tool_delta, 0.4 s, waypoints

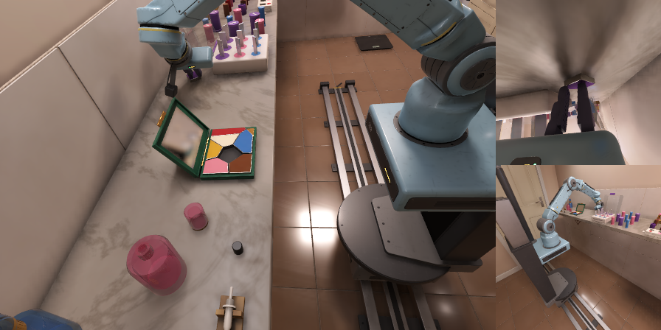R -198 347 682, 4 83 56, -100 -1 8, 14. Base. Camera 1261, -9 74 67, 99 12 0

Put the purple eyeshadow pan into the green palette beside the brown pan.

R523488487500501501500 B500500500
